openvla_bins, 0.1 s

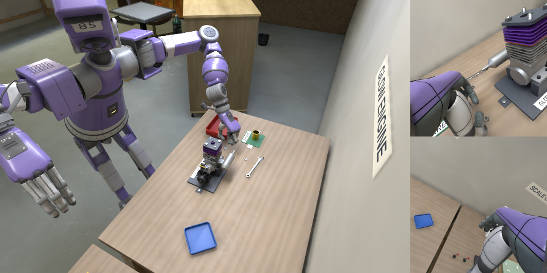R -308 103 499, 1 74 68, 79 41 -46, 96, tips 15 -12 123, 21 106 124, 4 106 125, -13 107 122. L 94 28 1086, -12 82 55, -76 -44 48, 8, tips 18 -30 106, 18 -63 108, 7 -44 74, -10 -40 66. Base. Camera 796, -1 -74 -68

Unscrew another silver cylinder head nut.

128 128 128 128 128 128 255 128 128 128 128 128 128 128 128 128 128 128 128 127 123 122 132 153 142 21 128 128 128 128 128 128 128 128 128 128 128 128 128 128 128
